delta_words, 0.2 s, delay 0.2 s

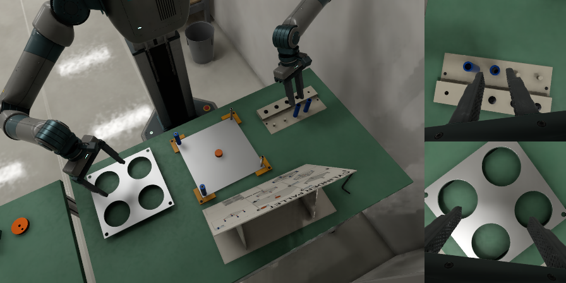R -409 896 372, 28 96 -9, -33 0 -95, 113. L 254 913 678, 25 93 -28, -74 0 -67, 38. Base. Camera 1013, -7 87 48, 100 7 0

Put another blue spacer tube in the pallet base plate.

R right 0 L right 8 down 33 near 10 B500500500
